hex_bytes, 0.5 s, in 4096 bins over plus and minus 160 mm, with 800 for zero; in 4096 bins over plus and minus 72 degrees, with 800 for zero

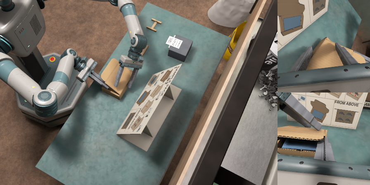R -170 1461 701, 74 53 -41, -50 2 -87, 2. L -81 1465 711, -34 70 -63, -79 -57 -21, 80. Base. Camera 1539, 0 91 41, 100 -1 0

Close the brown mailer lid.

7F97FE7F7804804806DFB8027FF8058008008005F8800800800
